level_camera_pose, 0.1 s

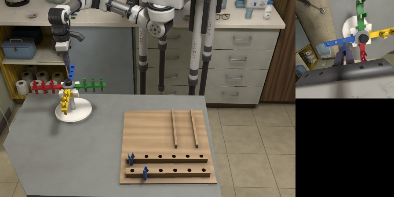R -361 799 1195, 1 100 0, 8 0 -100, 8. Base. Camera 1030, 0 64 76, 100 0 0
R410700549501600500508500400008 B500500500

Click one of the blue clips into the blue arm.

R410701549501600500508500400006
